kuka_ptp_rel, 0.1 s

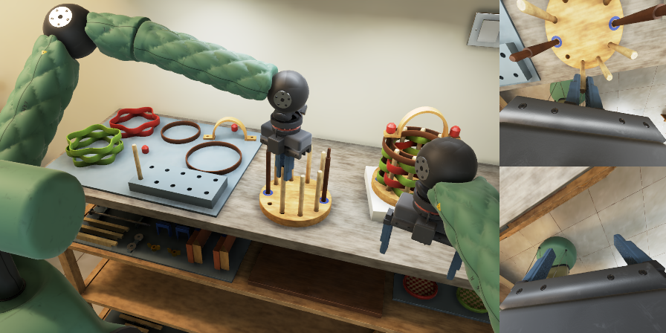R joints 116 83 -87 123 -71 112 -136, 524 -486 138, 0 0 -100, 0 -100 0, 110. L joints 131 12 -108 101 129 -77 67, 628 -153 145, 0 0 -100, -17 -98 0, 11. Torso joints 354. Camera -93 -517 718, 70 44 -57, 53 -85 -1

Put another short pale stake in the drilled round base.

L: PTP_REL {A1 -0.12, A2 0.03, A3 -0.06, A4 0.17, A5 -0.16, A6 0.16, A7 0.10}
L: GRIP(0.0)
